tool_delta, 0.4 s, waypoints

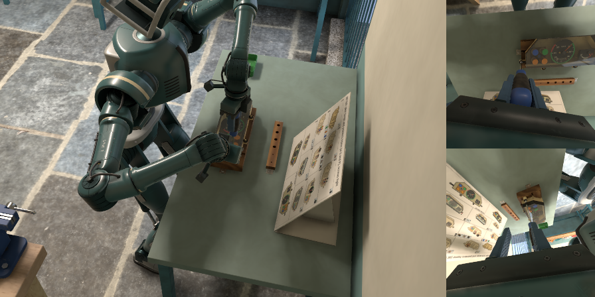R 42 1005 911, 24 74 62, -93 -1 36, 42. L 62 1028 1047, 0 100 -1, 48 1 88, 29. Base. Camera 1256, 2 74 68, 100 -3 0

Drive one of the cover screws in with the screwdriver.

R500500500500500500500 L499499501499500397471 B500500500
